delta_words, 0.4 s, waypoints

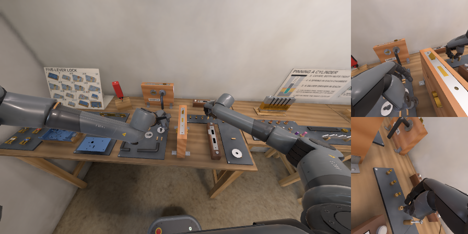R 231 564 582, 20 97 10, -44 0 90, 0, tips 17 39 124, 24 56 124, 6 54 125, -13 40 63. L -47 483 421, 38 92 7, 14 2 -99, 25, tips 16 -18 123, 26 -75 125, 6 -44 74, -13 -40 67. Base. Camera 612, 0 71 70, 100 0 0

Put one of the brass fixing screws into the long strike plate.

R up 31 near 26 ccw 7t500503499i500499500m500498499r500500500 L right 0 open 1t500500500i500500500m500500500r500500500 B500500500
